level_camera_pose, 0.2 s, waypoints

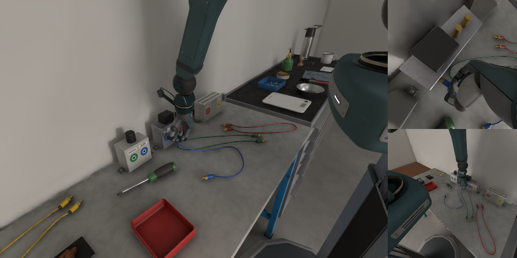R -83 462 625, -45 79 -42, 50 61 61, 0, tips 18 36 106, 19 55 108, 6 44 71. Base. Camera 504, -1 54 84, 100 2 0
R479616406455579458550561561000t500500500i500500500m500500500 B500500500

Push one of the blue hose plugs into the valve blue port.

R477615407454579459550561561000t504528478i506474479m500500497
